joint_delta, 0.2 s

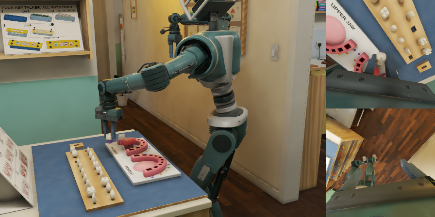R joints -5 116 23 119 -60 92 -144, 335 -345 1165, 0 0 -100, 0 -100 0, 110. L joints 48 82 -65 111 -102 77 -68, 369 406 902, 1 0 -100, 99 -13 1, 25. Torso joints 441. Base. Camera -327 1579 1371, 35 -90 -26, -93 -36 -2

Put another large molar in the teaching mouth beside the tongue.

L476541487602484478403494 B500500500
